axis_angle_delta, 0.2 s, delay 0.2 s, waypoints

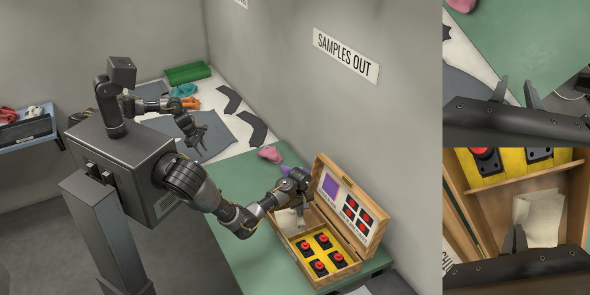R 555 -395 56, 3 -3 -100, -86 50 -4, 3. L 598 179 131, 16 -35 -93, -98 -16 -11, 34. Base. Camera -523 -954 1376, 59 53 -61, 61 -79 -9

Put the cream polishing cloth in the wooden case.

right position: 1.2 -0.7 -1.6; rotation: 0.57 0.82 -0.10 3.6; gripper: 0.0
left position: 0.0 -0.1 -0.1; rotation: 0.52 -0.41 -0.75 0.8
base: 0.0 0.0 0.0
